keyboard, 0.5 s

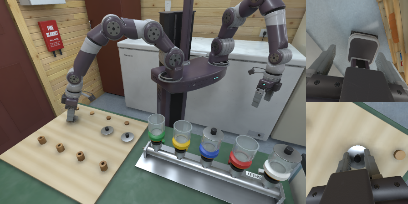R -428 500 650, -33 94 -10, -27 0 96, 33. L 534 442 676, 0 100 0, -86 0 -51, 94. Base. Camera 537, -1 54 84, 100 2 0

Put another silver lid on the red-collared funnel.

R> a1 f1 s1 x33
